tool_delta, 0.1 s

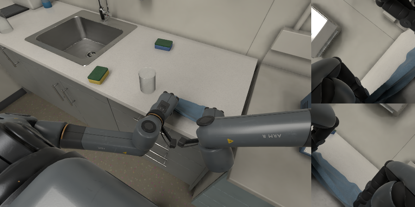R 188 525 325, 13 90 41, 26 -43 86, 0, tips 15 37 125, 23 47 124, 6 47 125, -14 43 56. L 62 523 406, 13 78 62, -47 60 -65, 0, tips 16 -35 125, 24 -49 124, 6 -48 125, -14 -43 56. Camera 555, 0 79 62, 100 0 0

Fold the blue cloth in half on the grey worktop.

R502494497t506532486i499487494m500487492r500500500 L499506496500500500501t504467485i499515493m500513492r500500500
